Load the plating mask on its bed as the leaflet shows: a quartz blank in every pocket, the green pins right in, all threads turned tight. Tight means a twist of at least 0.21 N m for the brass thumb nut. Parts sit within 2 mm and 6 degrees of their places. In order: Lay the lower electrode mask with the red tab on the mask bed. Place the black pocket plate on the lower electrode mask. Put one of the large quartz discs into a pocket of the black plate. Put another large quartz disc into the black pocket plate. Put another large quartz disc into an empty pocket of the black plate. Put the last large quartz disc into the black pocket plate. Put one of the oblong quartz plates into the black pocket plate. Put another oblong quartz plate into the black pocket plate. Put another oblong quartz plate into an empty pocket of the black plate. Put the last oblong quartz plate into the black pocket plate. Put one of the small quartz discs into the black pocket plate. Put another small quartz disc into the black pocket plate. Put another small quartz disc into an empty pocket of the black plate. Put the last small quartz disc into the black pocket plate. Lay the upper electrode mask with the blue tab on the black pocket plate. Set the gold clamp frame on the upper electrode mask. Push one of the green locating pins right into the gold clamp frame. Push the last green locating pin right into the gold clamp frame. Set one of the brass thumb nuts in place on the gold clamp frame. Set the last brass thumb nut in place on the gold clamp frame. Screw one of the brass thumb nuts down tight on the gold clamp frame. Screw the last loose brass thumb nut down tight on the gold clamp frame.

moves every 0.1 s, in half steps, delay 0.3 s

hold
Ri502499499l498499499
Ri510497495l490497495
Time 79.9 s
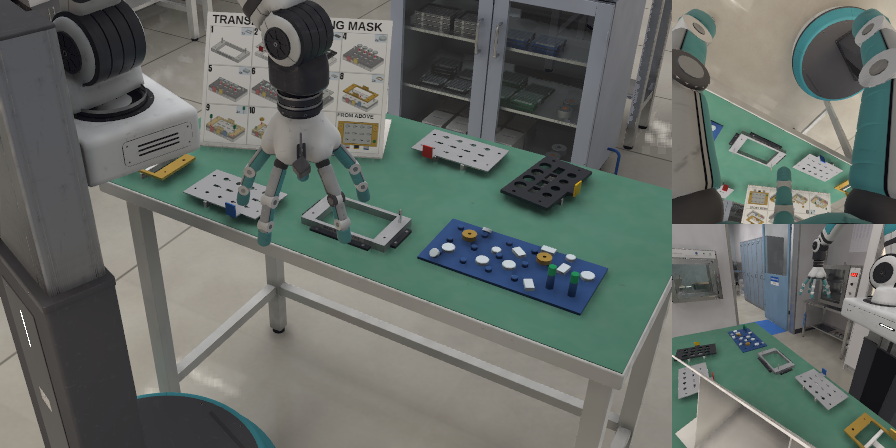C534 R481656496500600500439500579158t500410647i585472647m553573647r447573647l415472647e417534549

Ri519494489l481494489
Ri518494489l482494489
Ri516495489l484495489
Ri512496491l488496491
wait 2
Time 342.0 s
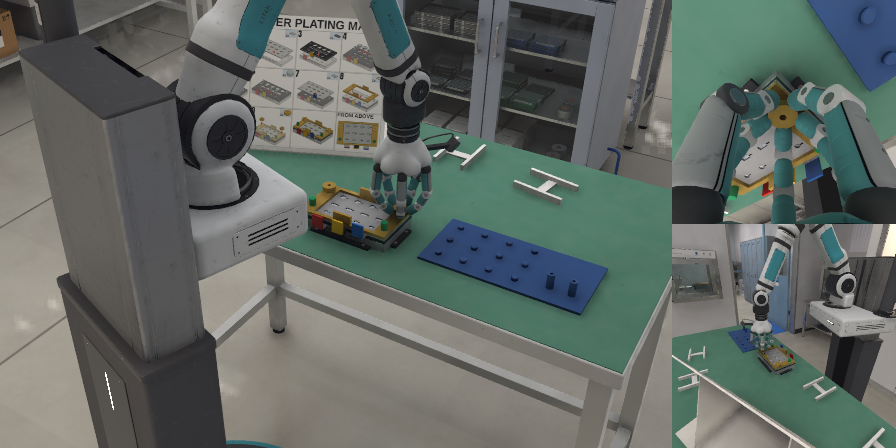C534 R524713585500600500438500421025t500479648i519493647m511516647r487516647l480494648e483562553

R500498497500394500500t500497499i504498499m503504500r498504500l495499500
R500498497500394500500i503499500r498502500
R498498499500394500500i501500500m501501500r499500500l498500500
R500498500500394500500
R501498498500394500500l501500499
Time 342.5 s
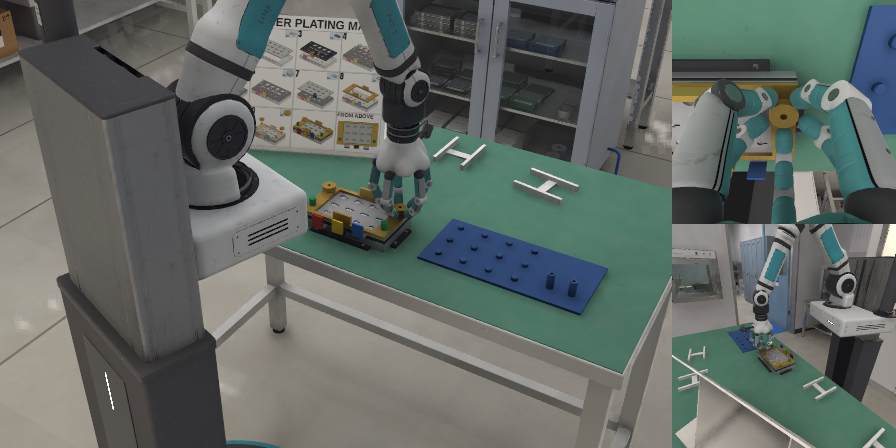C534 R524713585500600500524500403032t500476646i523492646m514520646r486520646l477493647e483562554

R500500497500394500500
R500500497502396501500l501500500
R500498497502396501500
R500498497500394500500
R500498497500394500500
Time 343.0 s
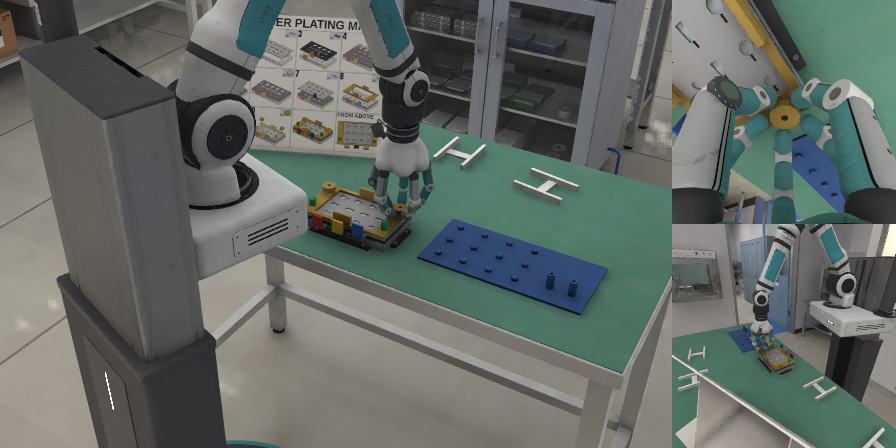C534 R524713585500600500595500468033t500476646i523493646m514520646r485519646l477493646e483563554

R498498499500394500500
R500498497500394500500
R500498497500394500500
R500498497500394500500
R498498499500394500500
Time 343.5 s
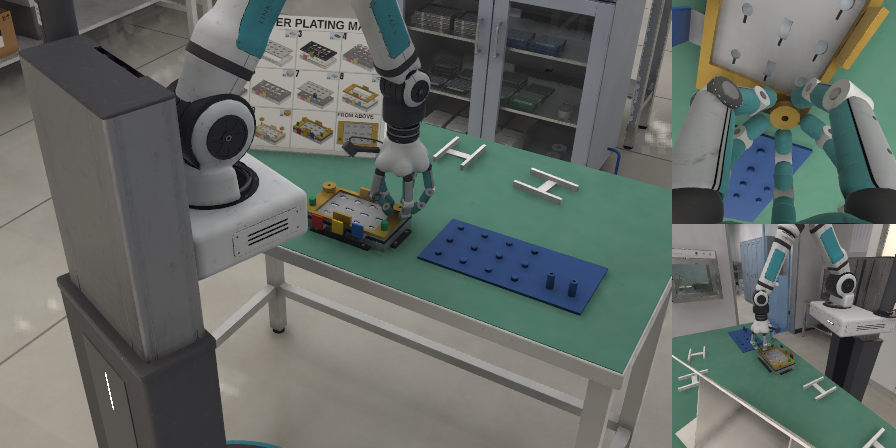C534 R524713585500600500578500562033t500476646i523493646m514520646r485519646l477493647e483562554

R498498499500394500500
R501500498500396500500
R501500498500396500500
R500498497500394500500
R498498496501394498500
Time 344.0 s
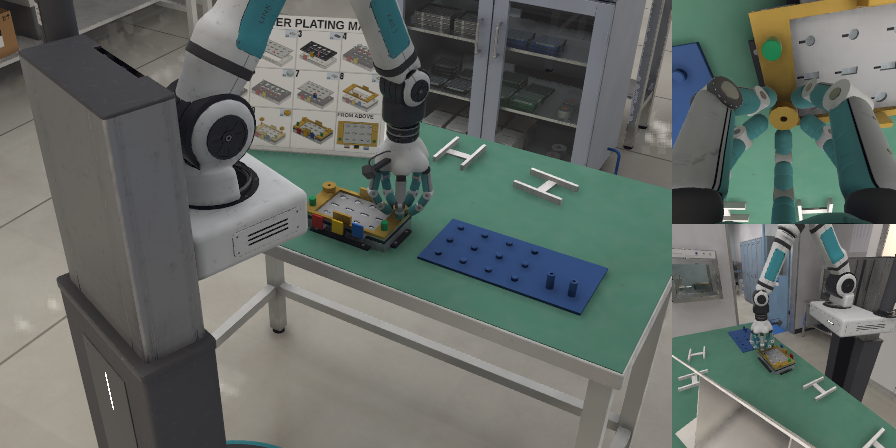C534 R524713585500600500490500599032t500476646i523493646m514520646r485519646l477493647e483563554

R500498497500394500500
R498498499500394500500
R498498499500394500500
R500498497500394500500
R500498497500394500500
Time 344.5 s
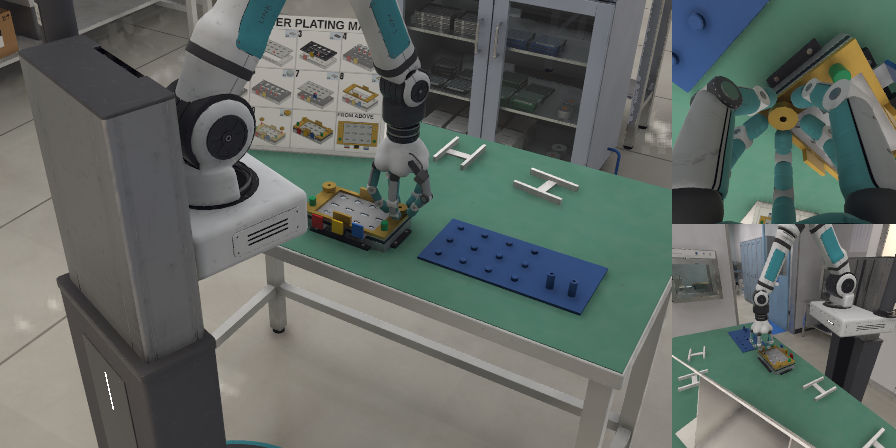C534 R524713585500600500411500545032t500476646i523493646m514520646r485519646l477493647e483562554

R500500497500396500500
R500500497500422500500
R500498497500464500500
hold
hold
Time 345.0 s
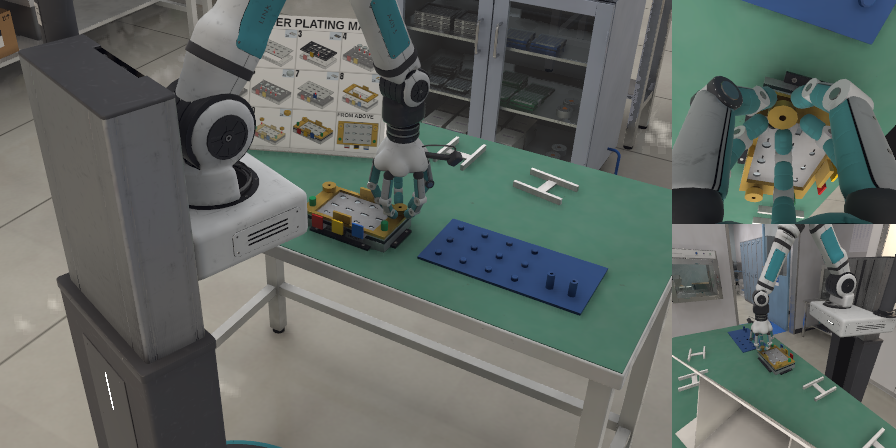C534 R524713585500600500410500456032t500476646i523493646m514520646r485519646l477493647e483563554

Rr500501500l501500500
R500498500502504501500t500503500i496501500m498497500r502498500l504501500
R500498500502506501500t500504500i495501500r503497500l505501500
R500498497500506500500t500504500i495501500m497496500l506502499
R498500496501512498500t500504500i495502500m497496500r503496500l506502499
R498500496500546500500t500499500i495502500m497496500r503496500l501500499
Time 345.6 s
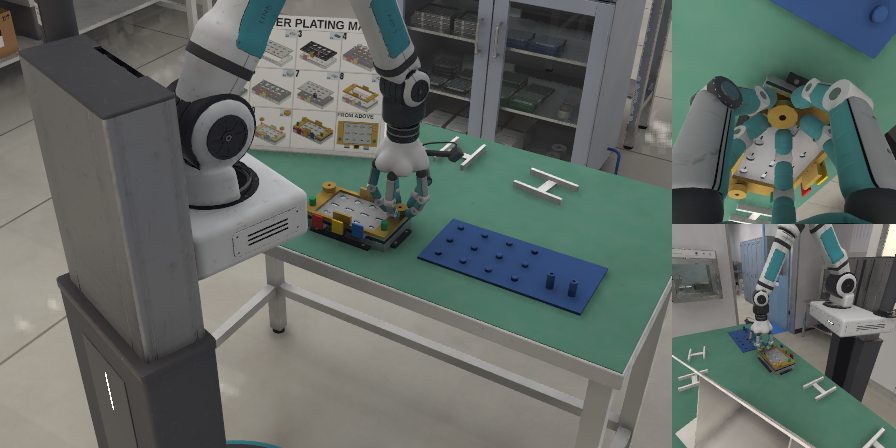C534 R524713585500600500411500455030t500477646i521493647m513518646r486519646l479493647e483563554

R500498497500584500500t500501499i497501499m499498499r501499499l503501499
R500500497500602500500t500506497i492503495m496494496r504494496l509503495
R500500497500606500500t500510495i488505492m493490493r507489493l516504492
R500498497500606500500t500511495i486507491m491489492r508487492l518504490
R500498497500606500500
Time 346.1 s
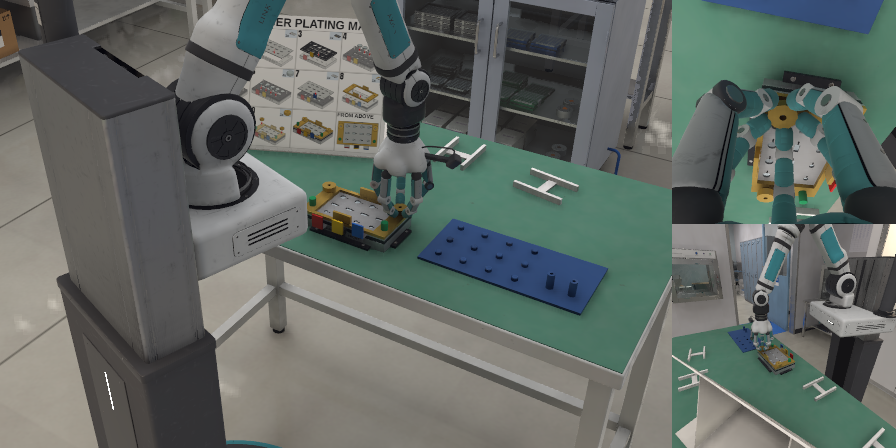C534 R524713585500600500400500498025t500479646i518493648m512515647r489517647l480494647e483562553

R500498497502606501500r507486492l518503491
R500498497502606501500l517502491
R500498497500606500500
R500498497500606500500
R500496497500606500500
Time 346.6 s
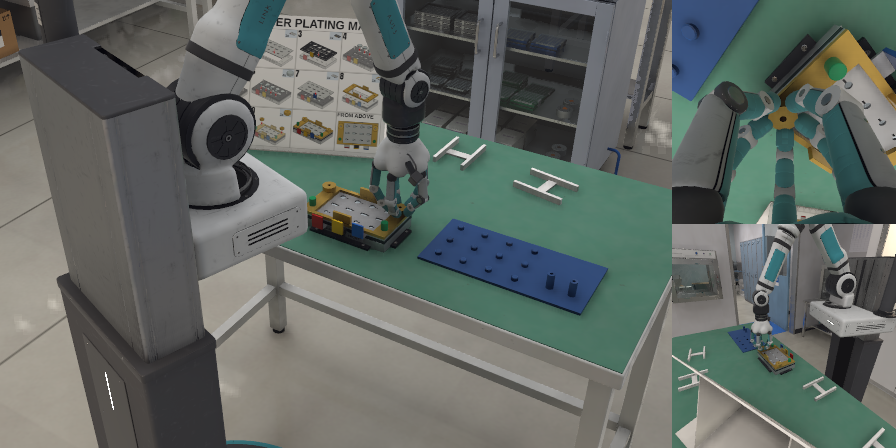C534 R524714585500600501444499583022t500481646i516494646m511515646r489516646l481495647e484563553

R500496497500606500500
R500498497500606500500
R501498496502606501500i487507492r506485491l518502491
R501496496502606501500
R501496496500606500500
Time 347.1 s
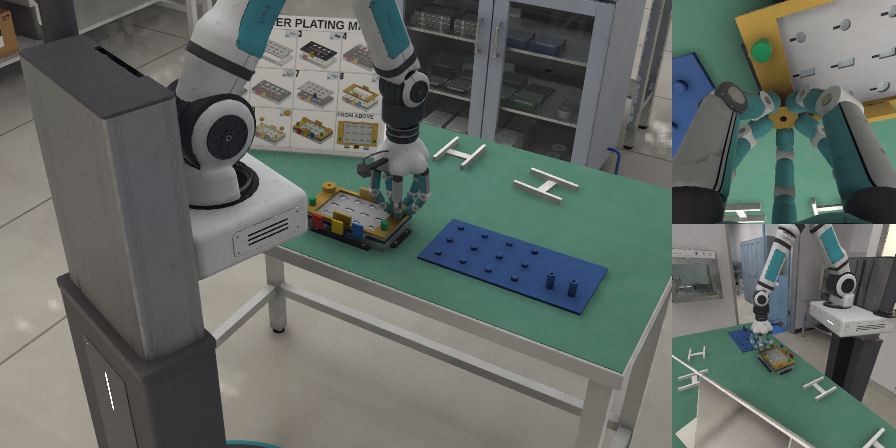C534 R524714585500600500540500592022t500481646i516494646m511515646r489516646l482495647e483562554

R500498497500606500500
R498496496502606501500
R499496494502606501500
R498498496500606500500
R498496496500606500500
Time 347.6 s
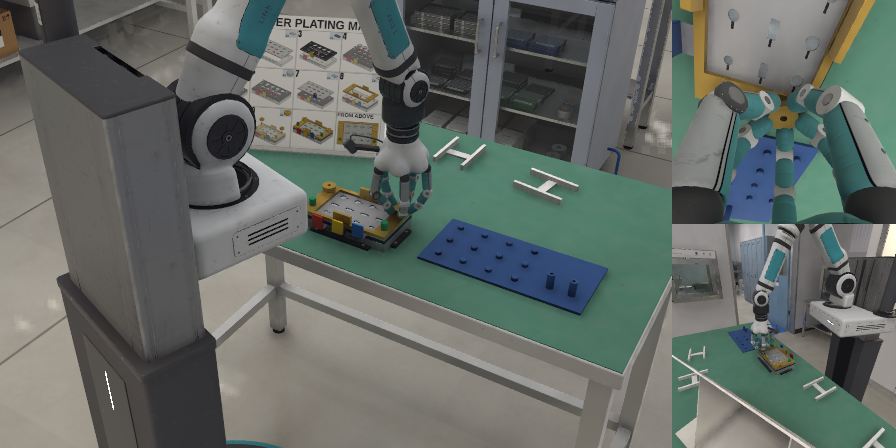C534 R524714586500600500599500516022t500481646i517494646m511515646r489516646l482495647e483562554

R498496496500604500500
R498496496500606500500r505485492l517503491
R498496496502606501500
R498496496502606501500
R498496496500606500500
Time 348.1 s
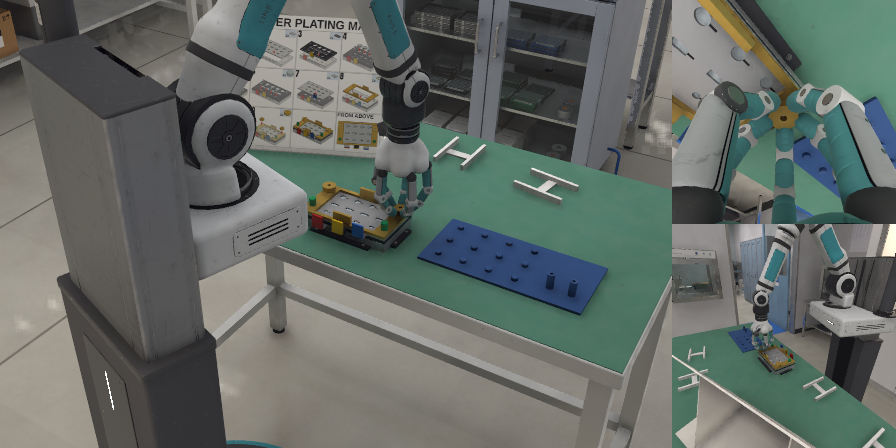C534 R524714586500600500567500426022t500481646i517494646m511515646r489516646l482494647e483563554

R498496496500606500500
R497496497500606500500
R497496497500604500500
R497496497500578500500
R498496499500536500500
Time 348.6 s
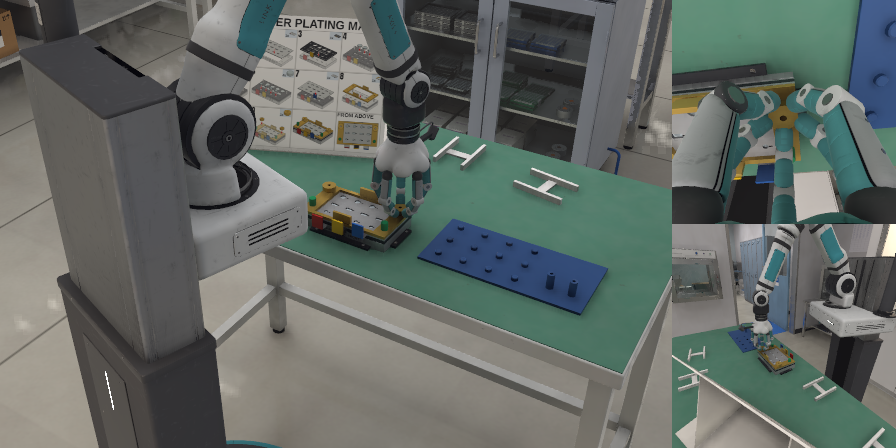C534 R524714585500600501473501404022t500481646i517494646m511515646r489515646l482494647e483562553

hold
hold
R498496499500496500500t500507497i490505495m494492495r504490495l512502494
R498496499500494500500t500502500i497502499m498498499r501497499l504501499
R498496499500494500500t500499500i501500500m501500500r500501500l499500500
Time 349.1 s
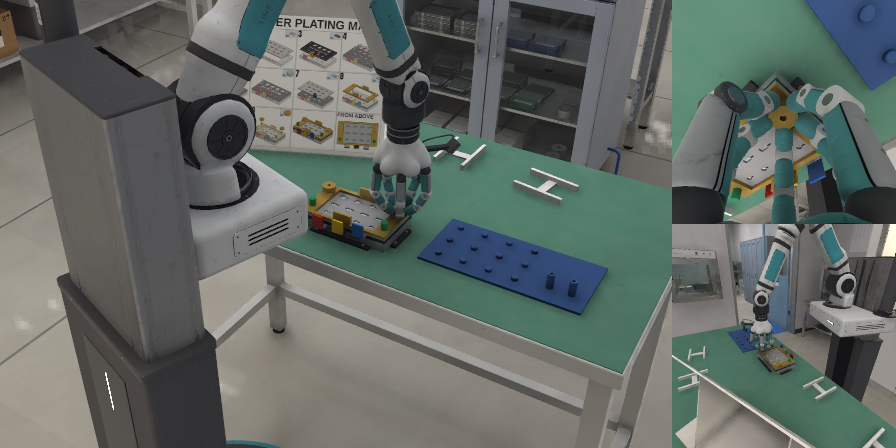C534 R524714585500600500434501425022t500481646i517494646m511515646r489515646l482494647e483562554

R498498499500488500500
R500498497500452500500t500499499m500500499r499500499l499500499
R500498497500414500500i500500499m500501499r499501499
R500498497500398500500t500498500i502499500m502502500r498502500l498499500
R498498499500394500500t500498500i502498499m502502500l498500500
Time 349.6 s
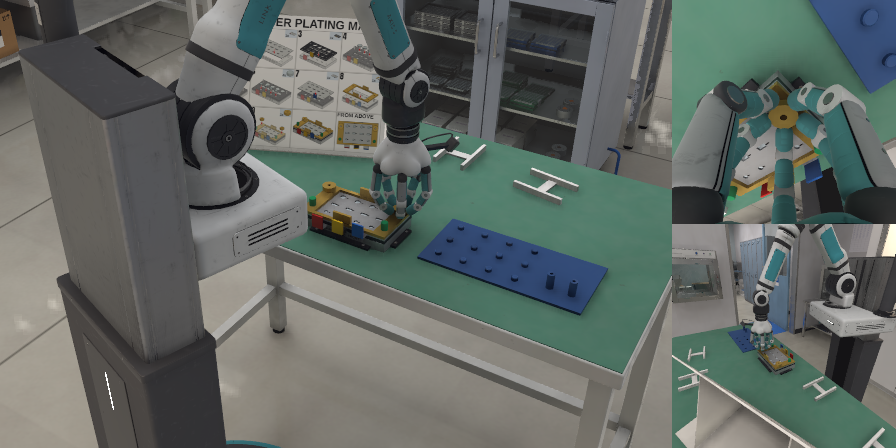C534 R524713585500600500442500419025t500478647i519494647m512517647r488517646l481494647e483562554

R498498499500394500500t500499500m501501500
R500498497500394500500i502499500m501501500
R500498497500394500500l499499499
R500498497500394500500r499501500
R500498497500394500500t500499500
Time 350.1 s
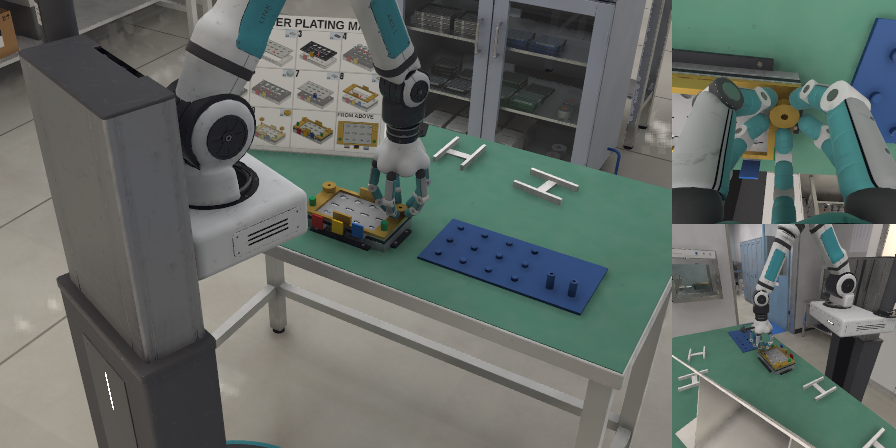C534 R524713585500600500534500406030t500477646i521492646m513518646r487518646l478493647e483562553

R500498497500396500500l499500500
R500498497500396500500
R500500497500394500500
R498500499500394500500
R498498499500394500500
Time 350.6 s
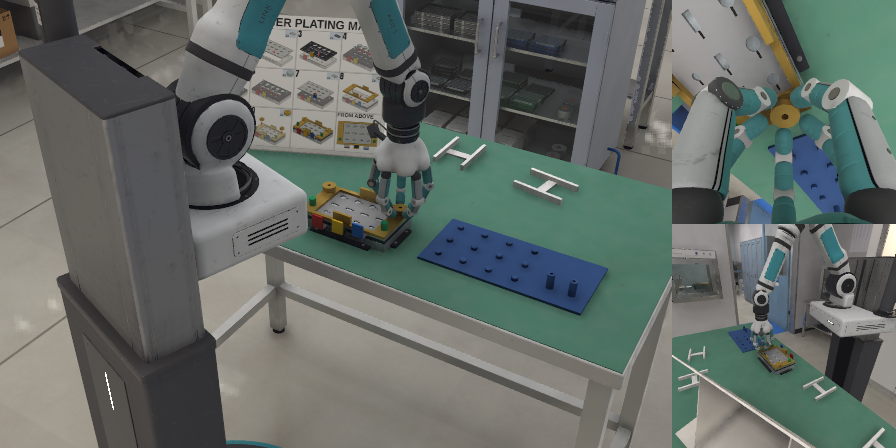C534 R524713585500600500597500477032t500476646i522492647m514519646r486519646l477492646e483562553

R500498497500394500500
R500498497500394500500
R501498498500394500500
R501498498500394500500
R500498497500394500500
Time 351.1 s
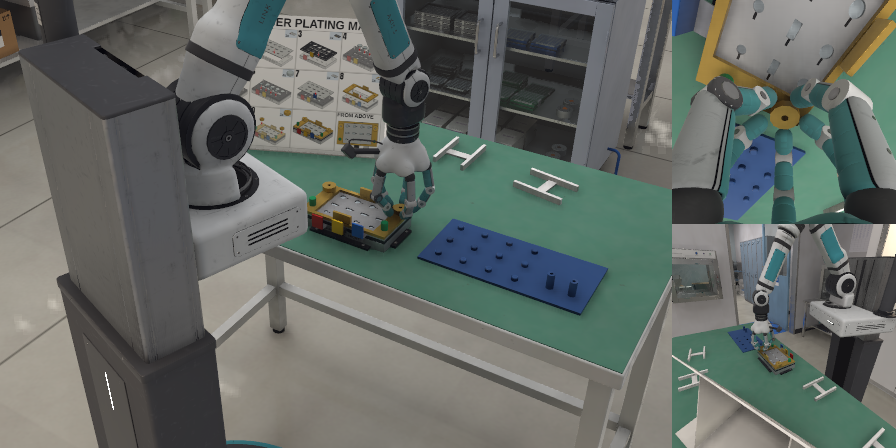C534 R524713585500600500572500570032t500476646i523492647m514519646r486519646l477492646e483562554

R497498497501396498500
R498498499501396498500
R500498497500394500500
R500500497500394500500
R500500497500394500500
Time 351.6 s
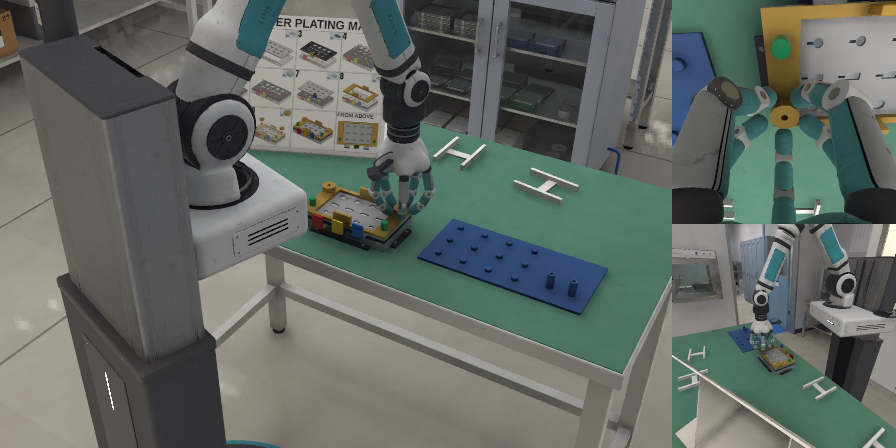C534 R524713585500600500480500598032t500476646i523492647m514519646r486519646l477492646e483562553

R500498497500394500500
R498498499500394500500
R498498499501394498500
R500498497501394498500
R500498497500396500500
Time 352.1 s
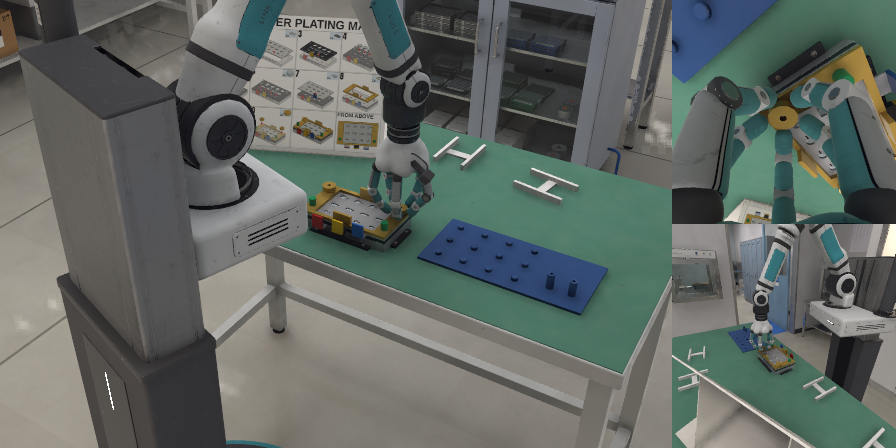C534 R524713585500600500407500536032t500476646i523492647m514519646r486519646l477492646e483563553

R501498498500422500500
R500498497500464500500
hold
hold
Rr500501500
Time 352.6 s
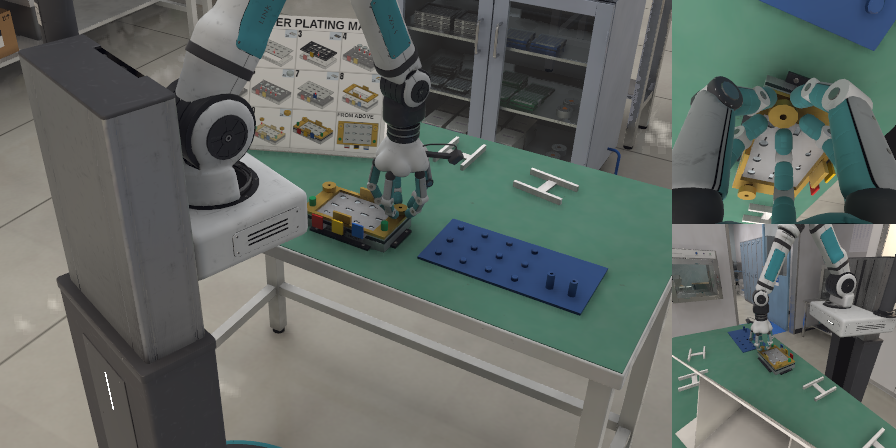C534 R524713585500600500411500454032t500476646i523492647m514519646r486519646l477492646e483562553

R500500500501502498500t500503500i496502500m498497500r502498500l503501500
R500500500501504498500t500504500i495502500m498496500l504501500
R500498497500506500500t500504500m498496500r502497500
R500498497500514500500t500504500i495502499m497496500r502497500l504501500
R500498497500548500500i500500499m497496500r502497500l500501500
R500498497500584500500t500499500m499500500r502497501l500500499
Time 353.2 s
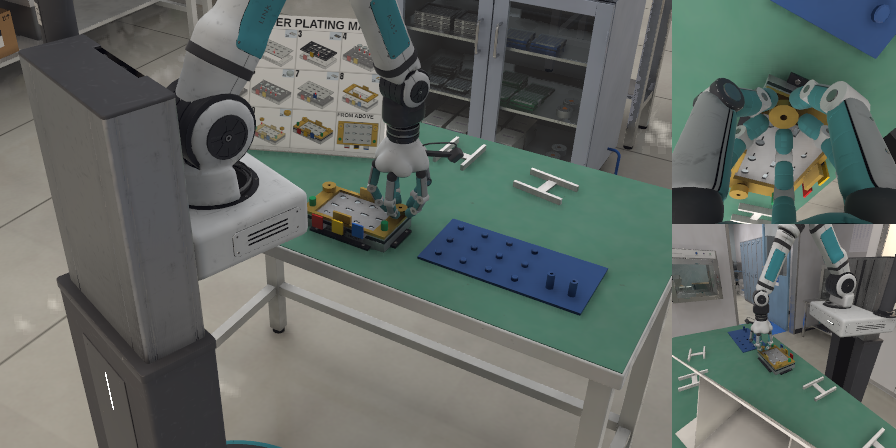C534 R524713585500600500411500455027t500479646i520493647m512517646r487518646l479493646e483562553

R500500497502602501500t500503499i496502498m497497498r501498499l505501498
R498500499502606501500t500507496i490504495m494492494r505493495l511502495
R500500497500606500500t500511495i485505493m490488492r508489492l516504493
R500498497500606500500t500511494i485505492m489487491r508488492l516504492
R500498497500606500500i486504493
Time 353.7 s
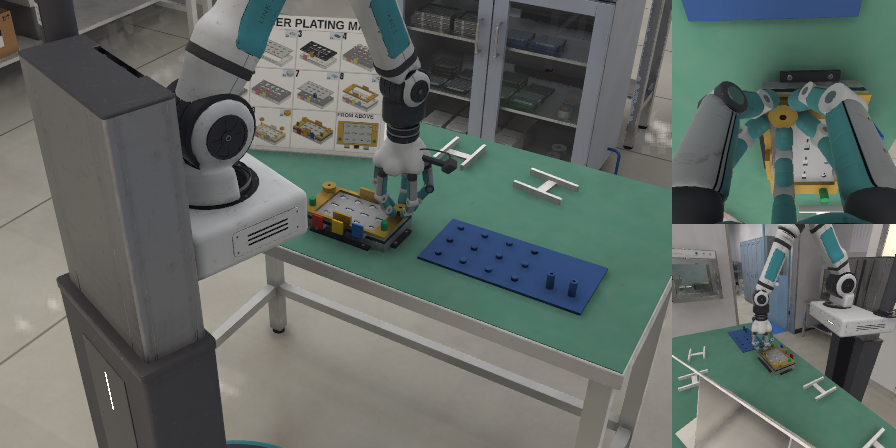C534 R524713585500600501402500518023t500480647i518494646m512515647r488516647l480494647e483562553

R500498497500606500500l515505492
R500498497500606500500i486503493
R500498497502608501500
R500498497502608501500
R500498497500606500500
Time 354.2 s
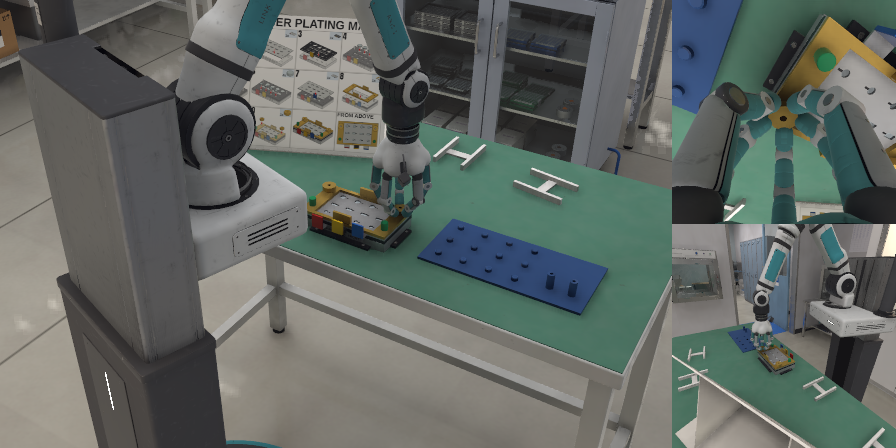C534 R524714585500600500462500592021t500482646i517495646m511514646r489516646l481494646e483562554

R500498497500606500500
R500498497500606500500
R501498496502606501500
R501498496502606501500i485503492m488489491
R501498496500606500500
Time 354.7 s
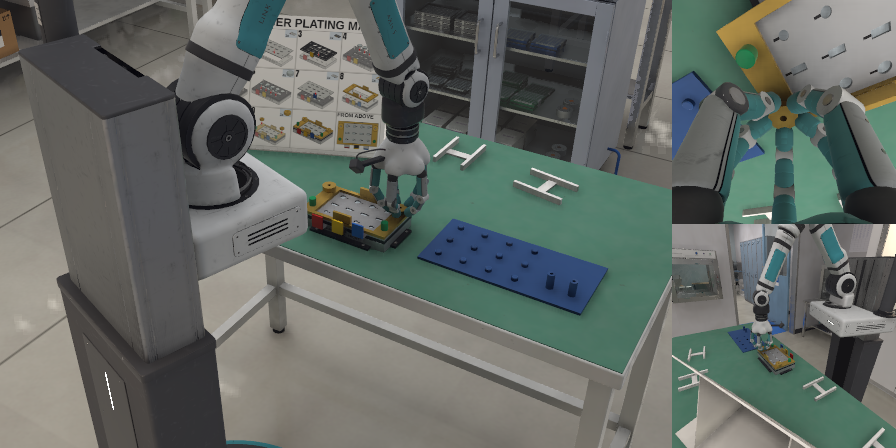C534 R524714586501600500558499581021t500482646i517495646m512514647r489516646l481494646e483562554

R498498496500606500500
R498498496500606500500
R499498494502606501500
R498498496502606501500
R498498496500606500500
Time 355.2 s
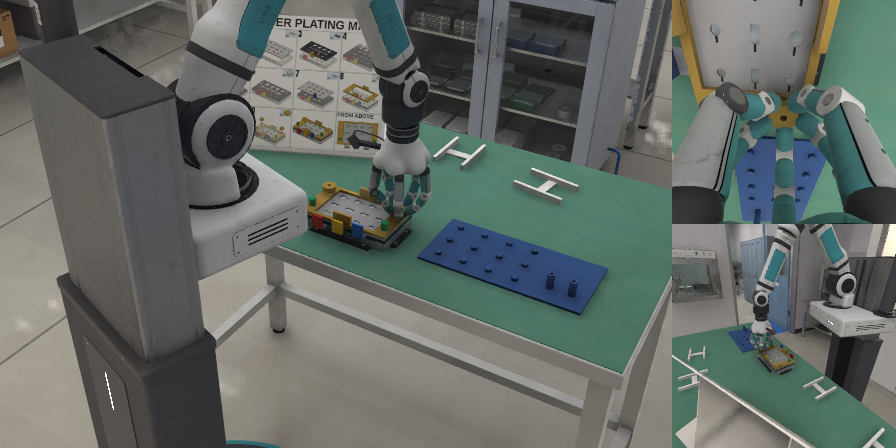C534 R524714586501600500600499495021t500482646i517495646m512514647r489516646l481494646e483563554

R498498496500606500500
R498498496500606500500
R498498496502606501500
R498498496502606501500
R498498496500606500500
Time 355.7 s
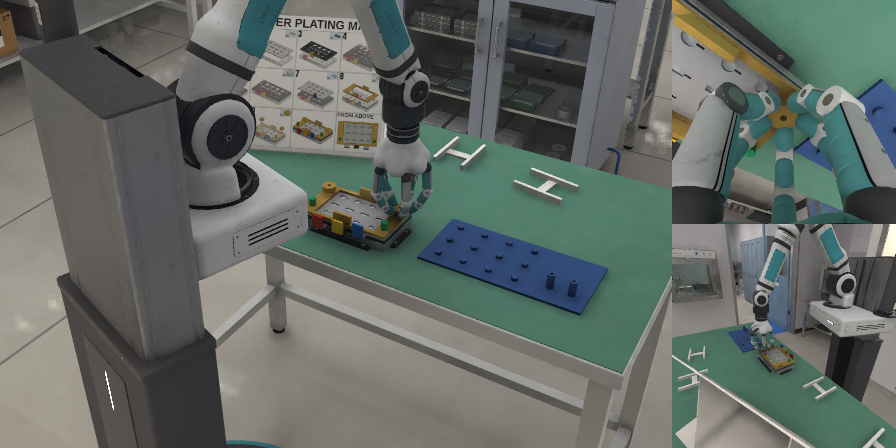C534 R524714586501600500550500413021t500481646i517495646m512514646r489515646l481494646e483563554

R498498496500606500500
R497498497500606500500
R497498497502578501500t500510495i484503491m487490491r507488492
R497498497502536501500
hold
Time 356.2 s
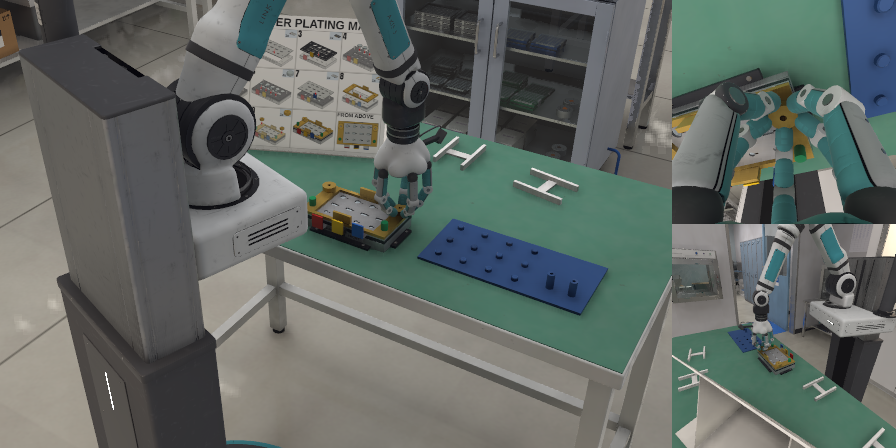C534 R524714585501600500454501411021t500481646i517495646m511514646r489515646l481494646e483563554

hold
R498498499500496500500t500507497i489502495m491493495r505492495l510504495
R498498499500494500500t500502499i497501499m497498499r502498499l503501499
R498498499500494500500t500499500i501500500m501500500r500501500l499500500
R498498499500486500500
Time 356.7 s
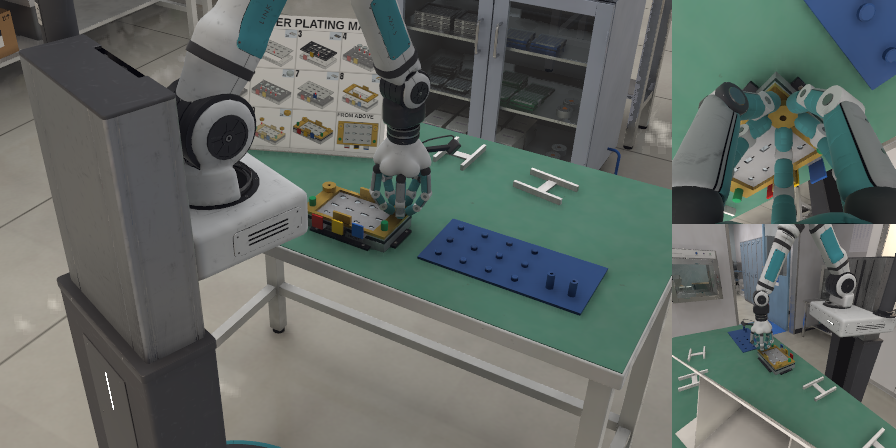C534 R524714585500600501432501426021t500481646i517495646m511514646r489515646l481493646e484563553

R498500499500452500500t500499499i500499499m500501499r500500499
R498500499500416500500i500499499m500501499r499501499l499500499
R500498497498400499500t500497500i501498500m501502500r498502500l498499500
R500498497498398499500m502502500
R498498499500398500500i501499499
